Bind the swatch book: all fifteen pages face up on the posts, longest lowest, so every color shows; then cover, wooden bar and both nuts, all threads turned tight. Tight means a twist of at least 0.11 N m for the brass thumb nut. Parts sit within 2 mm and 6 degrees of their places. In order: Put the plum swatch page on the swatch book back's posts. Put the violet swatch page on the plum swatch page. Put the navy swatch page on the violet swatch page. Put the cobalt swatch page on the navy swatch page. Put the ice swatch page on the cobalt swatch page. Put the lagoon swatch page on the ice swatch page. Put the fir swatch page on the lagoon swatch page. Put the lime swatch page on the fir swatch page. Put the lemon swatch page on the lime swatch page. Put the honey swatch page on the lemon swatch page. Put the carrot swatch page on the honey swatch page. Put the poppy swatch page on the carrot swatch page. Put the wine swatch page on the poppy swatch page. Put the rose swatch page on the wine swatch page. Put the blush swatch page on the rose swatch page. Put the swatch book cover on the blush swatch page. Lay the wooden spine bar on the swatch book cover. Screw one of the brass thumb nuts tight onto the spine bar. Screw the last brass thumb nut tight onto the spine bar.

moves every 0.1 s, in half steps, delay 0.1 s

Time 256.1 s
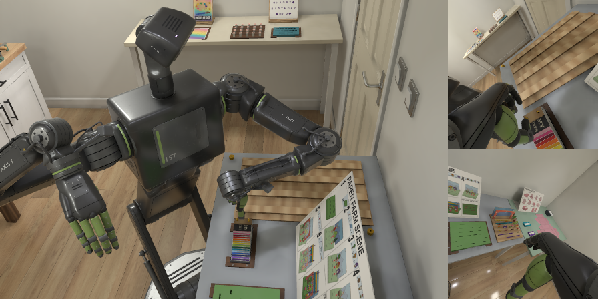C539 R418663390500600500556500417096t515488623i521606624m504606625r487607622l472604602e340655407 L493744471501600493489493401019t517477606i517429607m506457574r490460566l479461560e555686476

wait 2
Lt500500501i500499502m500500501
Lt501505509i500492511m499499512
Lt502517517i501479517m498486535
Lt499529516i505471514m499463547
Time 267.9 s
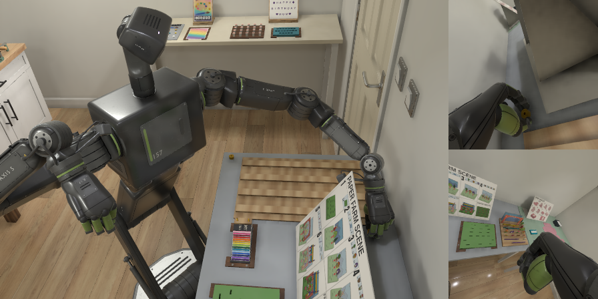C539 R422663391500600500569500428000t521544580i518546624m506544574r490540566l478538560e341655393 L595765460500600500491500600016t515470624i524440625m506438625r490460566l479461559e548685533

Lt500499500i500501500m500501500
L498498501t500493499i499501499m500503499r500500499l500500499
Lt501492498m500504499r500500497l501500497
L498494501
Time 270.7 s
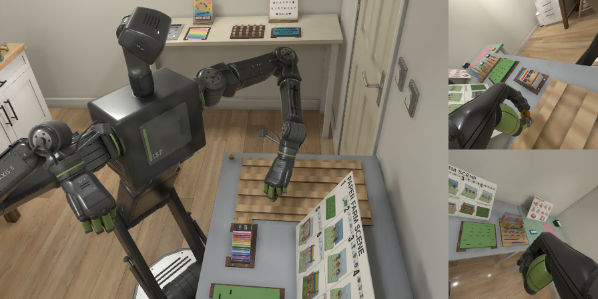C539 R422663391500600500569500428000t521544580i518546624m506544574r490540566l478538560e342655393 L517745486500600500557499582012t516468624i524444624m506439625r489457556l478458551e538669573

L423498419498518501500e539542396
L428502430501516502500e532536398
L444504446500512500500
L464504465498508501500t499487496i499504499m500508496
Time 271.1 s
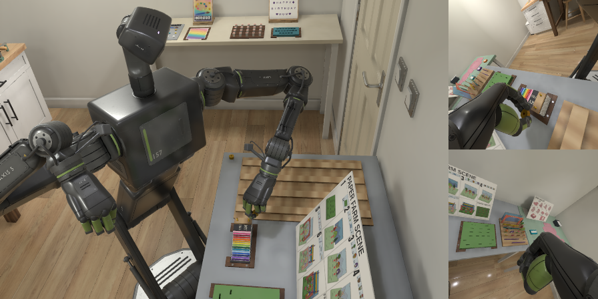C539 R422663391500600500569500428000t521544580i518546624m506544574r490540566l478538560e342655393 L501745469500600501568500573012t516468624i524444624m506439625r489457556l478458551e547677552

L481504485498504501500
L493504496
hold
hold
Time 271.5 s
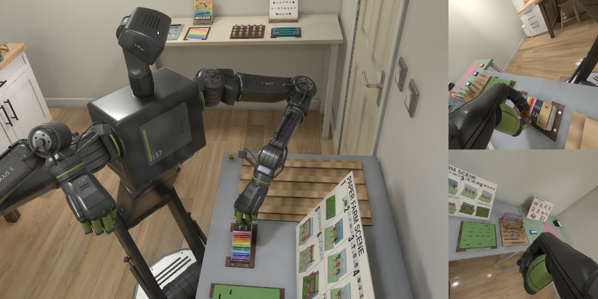C539 R422663391500600500569500428000t521544580i518546624m506544574r490540566l478538560e342655393 L495747464500600500571500570012t515468624i524443625m507439625r489457556l478458551e548680544

hold
hold
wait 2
L480500523
L460500541
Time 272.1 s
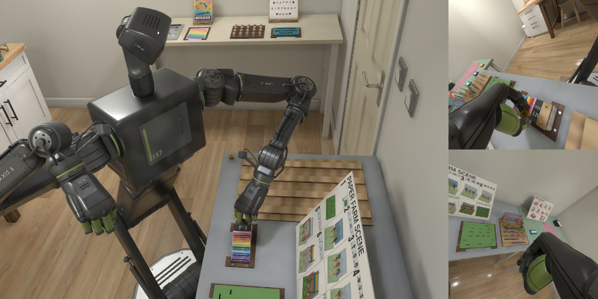C539 R422663391500600500569500428000t521544580i518546624m506544574r490540566l478538560e342655393 L495747464500600500571500570012t515468624i524443625m507438625r489457556l478458551e548681544

L459500544
L468502533
L481504520
L492504509
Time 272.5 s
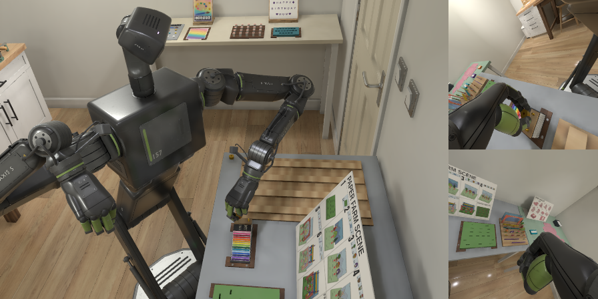C539 R422663391500600500569500428000t521544580i518546624m506544574r490540566l478538560e342655393 L488747471500600500571500570012t515468624i524443625m507438625r489457556l478458551e547682548

L499504502
hold
hold
L501500502
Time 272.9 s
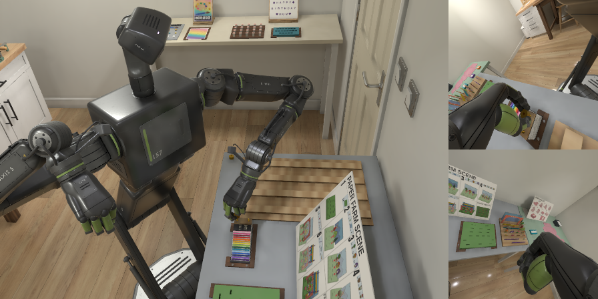C539 R422663391500600500569500428000t521544580i518546624m506544574r490540566l478538560e342655393 L487748473500600500571500570012t515468624i524443625m507438625r489457556l478458551e546683549

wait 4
Lt501487496m499509496
hold
hold
L501502502
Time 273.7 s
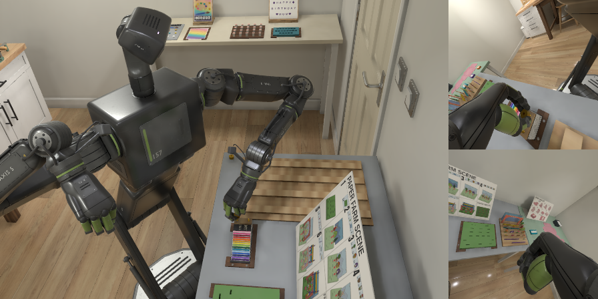C539 R422663391500600500569500428000t521544580i518546624m506544574r490540566l478538560e342655393 L487748473500600500571500570012t515468624i524443625m506439625r489457556l478458551e546683549

L501504502
L499506502
L498506501
L500506500
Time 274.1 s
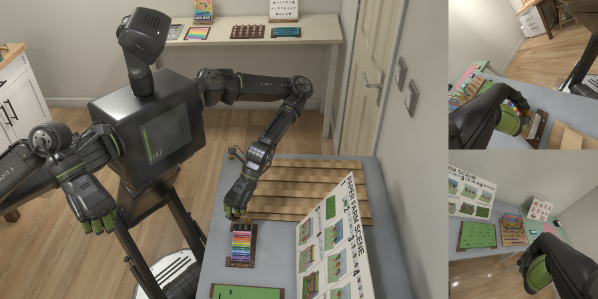C539 R422663391500600500569500428000t521544580i518546624m506544574r490540566l478538560e342655393 L487749473500600500571500571012t515468624i524443625m506439625r489457556l478458551e546683549

L501496502
hold
hold
hold
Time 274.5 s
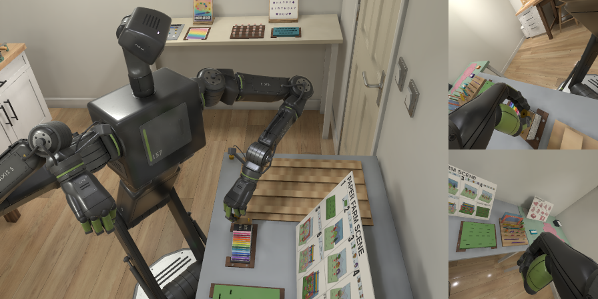C539 R422663391500600500569500428000t521544580i518546624m506544574r490540566l478538560e342655393 L487750473500600500571500570012t515468624i524443625m506439625r489457556l478458551e546683549

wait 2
L503494497
L508490491
L518486478
L529486466
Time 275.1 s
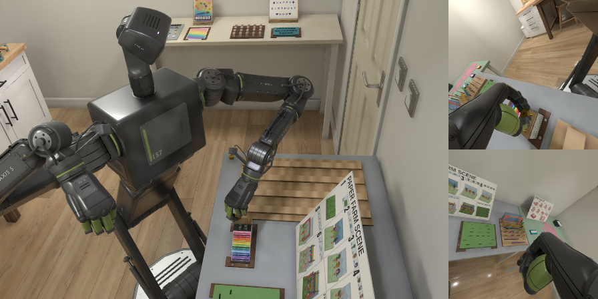C539 R422663391500600500569500428000t521544580i518546624m506544574r490540566l478538560e342655393 L488748471500600500571500570012t515468624i524443625m506439625r489457556l478458551e546683548

L533490465
L529496470
L516498483
L505498494
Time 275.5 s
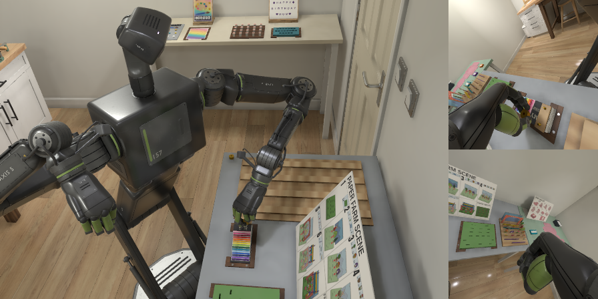C539 R422663391500600500569500428000t521544580i518546624m506544574r490540566l478538560e342655393 L495747464500600500571500570012t515468624i524443625m506439625r489457556l478458551e548681544

hold
hold
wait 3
L480500525
L463500545
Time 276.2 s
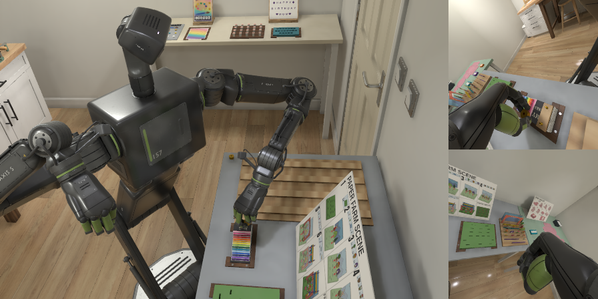C539 R422663391500600500569500428000t521544580i518546624m506544574r490540566l478538560e342655393 L495747463500600500571500570012t515468624i524443625m506439625r489457556l478458551e548681543

L464500547t499487496i499503499
L471500536
L482502522
L492504509
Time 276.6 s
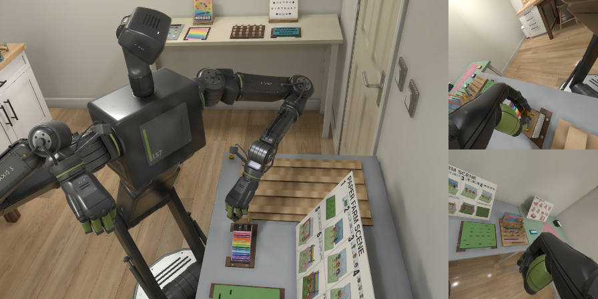C539 R422663391500600500569500428000t521544580i518546624m506544574r490540566l478538560e342655393 L488747472500600500571500571012t515468624i523443625m506439625r489457556l478458551e546682549

L499504502
L499504502
hold
hold
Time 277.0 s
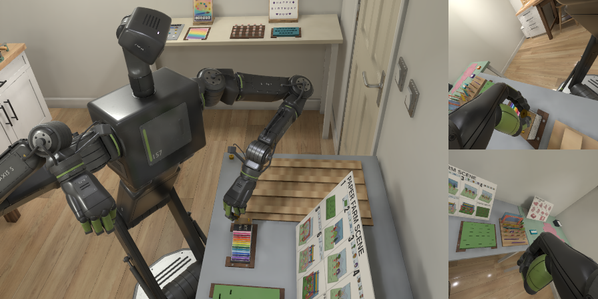C539 R422663391500600500569500428000t521544580i518546624m506544574r490540566l478538560e342655393 L487748473500600500571500570012t515468624i523443625m506439625r489457556l478458551e546683549

L500498500
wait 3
L501500502
L501504502
L499506502
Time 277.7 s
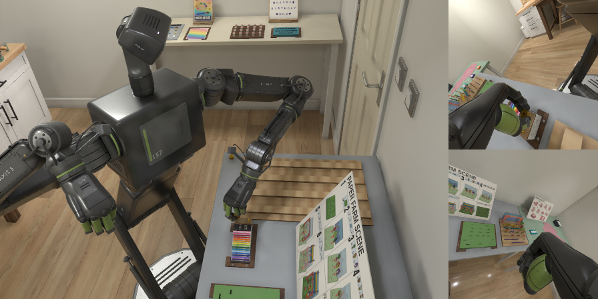C539 R422663391500600500569500428000t521544580i518546624m506544574r490540566l478538560e342655393 L487749473500600500571500570012t515468624i523443625m506439625r489457556l478458551e546683549

L499506502
L501506502
L501508502
L499506502
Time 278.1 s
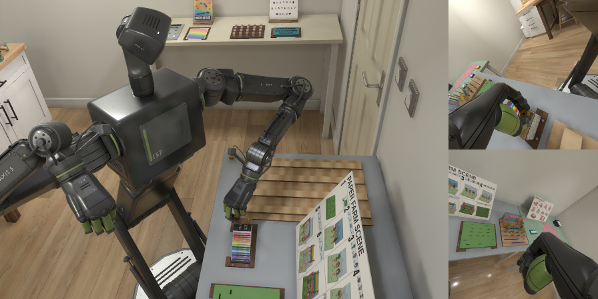C539 R422663391500600500569500428000t521544580i518546624m506544574r490540566l478538560e342655393 L487750473500600500571500570012t515468624i523443625m506439625r489457556l478458551e546684549

L499504502
L501498502
hold
hold
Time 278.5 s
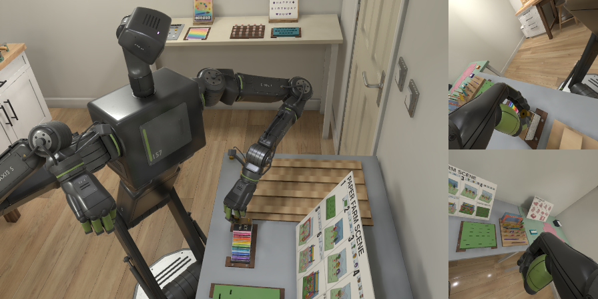C539 R422663391500600500569500428000t521544580i518546624m506544574r490540566l478538560e342655393 L487751473500600500571500570012t515468624i523443625m506439625r489457556l478458551e546684549

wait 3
L499498502t500486496i499504499m500510496
L499498502500504500500t500485495
L499498502500518500500i499505498
L501500502500538500500
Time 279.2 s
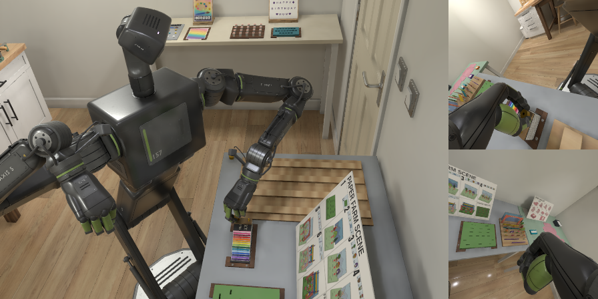C539 R422663391500600500569500428000t521544580i518546624m506544574r490540566l478538560e342655393 L487751473500600500573500568012t515468624i523443625m506439625r489457556l478458551e546684549

L501500502502562499500
L501500502502580499500
L502500501500594500500
L502498499500606500500
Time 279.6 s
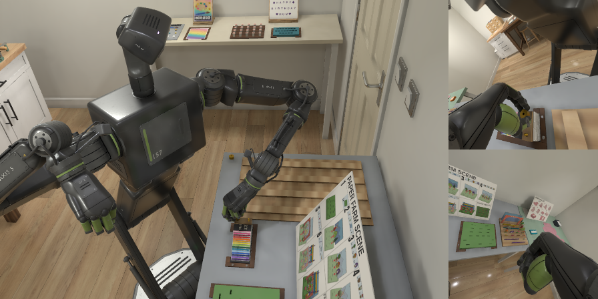C539 R422663391500600500569500428000t521544580i518546624m506544574r490540566l478538560e342655393 L487751473500600500594500534011t515468624i523444625m506439625r489457556l478458551e548683540

L501498498502612499500
L501500498502612499500
L499500498500614500500e481496384
L499498498500614500500
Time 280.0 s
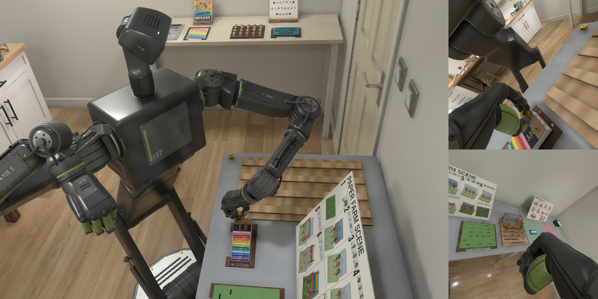C539 R422663390500600500569500428000t521544580i518546624m506544574r490540566l478538560e342655393 L488751472500600500584500446012t515468624i523443625m506439625r489457556l478458551e548684518

L499498496501614498500
L497500497501614498500
L497500497499612498500e461488414
L495500497498612499500e458464412
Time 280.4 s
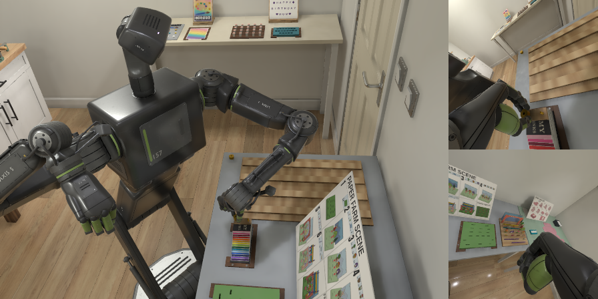C539 R422663390500600500569500428000t521544580i518546624m506544574r490540566l478538560e342655393 L488751472500600501525501403012t516467624i523443625m506439625r489457556l478458551e541683496

L495500497499614498500e458458419
L497500497500612500500
L496500499500614500500e463476448
L496500499498614499500
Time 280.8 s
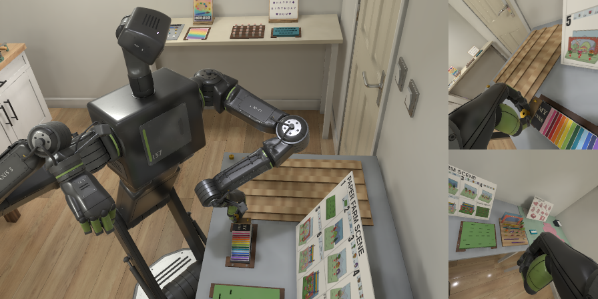C539 R422663390500600500569500428000t521544580i518546624m506544574r490540566l478538560e342655393 L487751471500600501436501423011t516467624i523443625m506439625r489457556l478458551e533676480

L494500500498598501500t498485495
L494500502498568501500
L496500501498542501500
hold
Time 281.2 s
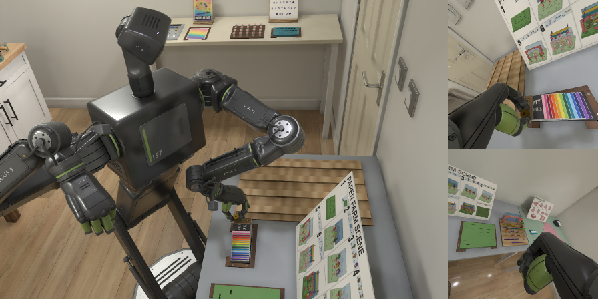C539 R422663391500600500569500428000t521544580i518546624m506544574r490540566l478538560e342655393 L487751471501600501403501476011t515467624i523443625m506439625r489457556l478458551e527671473

hold
L499500502498488501500t498489497i500504499m500508497
L499500502498472501500t500496499i500501500m500503499
L501500502501446502500t500501500i500499500m500499500
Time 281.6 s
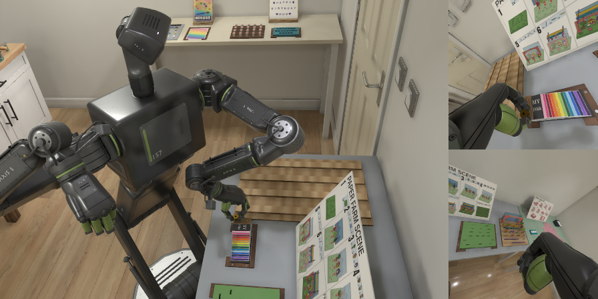C539 R422663391500600500569500428000t521544580i518546624m506544574r490540566l478538560e342655393 L487751471501600500404501473012t514468624i524443625m506438625r489457556l478458551e527670472

L501500502501422502500t501503500i500496500m500497500
L503500503498406501500t501503500
L504500505498398501500
L504500505498396501500t501500500i499499500
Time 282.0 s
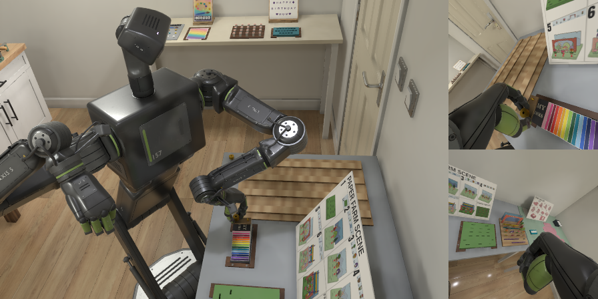C539 R422663390500600500569500428000t521544580i518546624m506544574r490540566l478538560e342655393 L487751471500600500435500424019t515471624i524439625m506434625r489457556l478458551e531675477

L502498506499396502500t500499500e535514552
L502498506499398502500
L502498506498396501500
L502498506498396501500
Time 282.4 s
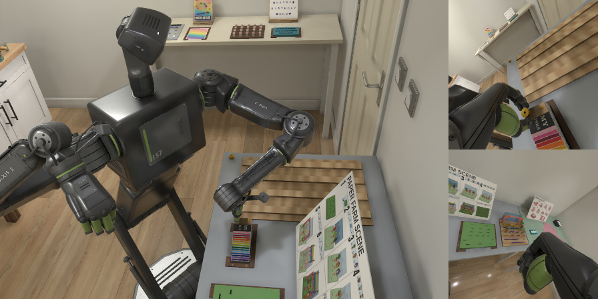C539 R422663391500600500569500428000t521544580i518546624m506544574r490540566l478538560e342655393 L488751472500600500508500400019t515470624i523438625m506435625r489457556l478458551e538679489

L502500506498396501500e536504583
L500500506500396500500
L500498506499396502500
L498498507498398501500
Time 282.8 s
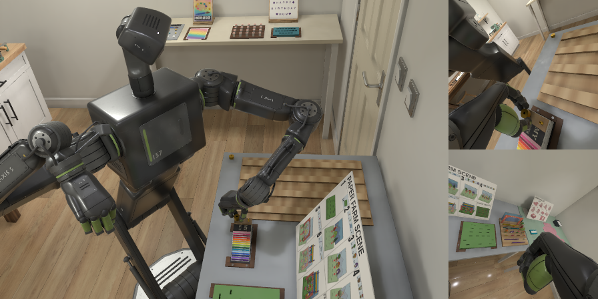C539 R422663390500600500569500428000t521544580i518546624m506544574r490540566l478538560e342655393 L488751472500600500577500436019t515470624i523438625m506435625r489457556l478458551e546681507

L498498507498398501500e514496600
L497498505498398501500
L497500505498398501500
L497500503498402501500t500501500i501498500r500501502l500501501
